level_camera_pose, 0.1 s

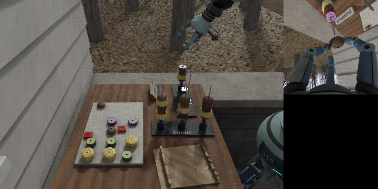R 208 392 997, -48 85 21, -85 -40 -35, 45, tips 0 -8 146, 40 23 147, -33 19 147. Base. Camera 656, -1 57 82, 100 1 0
R552598499452585521415460465045t500500500i500500500m500500500 B500500500

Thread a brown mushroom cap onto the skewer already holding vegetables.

R552601499451585521415460465031t500502499i497497500
